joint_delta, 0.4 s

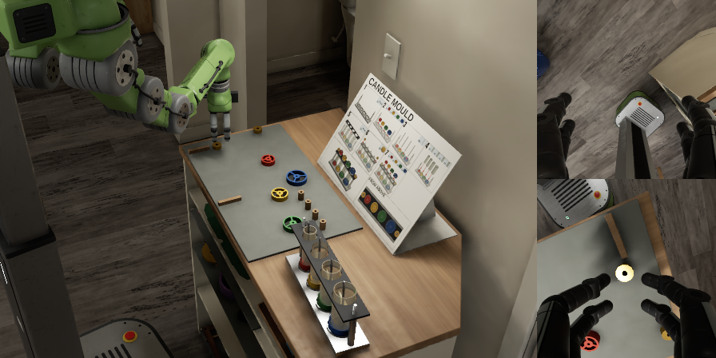R joints -36 38 -2 60 139 120 116, 516 123 65, -1 0 -100, 50 87 -1, 36, tips 19 -26 147, 18 26 146, -18 26 146, -18 -26 146. L joints 45 -21 93 46 105 165 -172, 363 479 249, 0 0 -100, 61 -79 0, 126, tips 18 74 147, 18 -74 147, -18 -74 147, -18 74 147. Torso joints 837. Base. Camera -302 -1359 1200, 44 66 -61, 83 -55 0

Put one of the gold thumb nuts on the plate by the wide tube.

R503498501502500500496501t500500500i500500500m500500500r500499500 B500500500
